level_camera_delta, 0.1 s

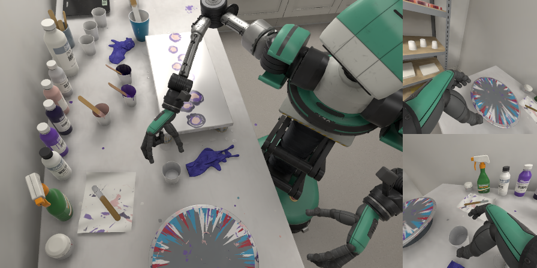R -55 791 404, 28 70 -66, -92 1 -38, 83, tips 15 -2 125, 24 96 126, 7 96 125, -10 40 66, -21 40 59. L 299 641 134, -76 64 11, 14 0 99, 84, tips 15 3 124, 21 -96 126, 4 -96 126, -12 -97 122, -28 -97 106. Camera 901, 6 85 52, 100 -7 0

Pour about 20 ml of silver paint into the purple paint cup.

R505524487500500500494t500504500i500497500m500495500r500500500l500500499 L500500500500500500499t500500500m500500500r500500500l500500500
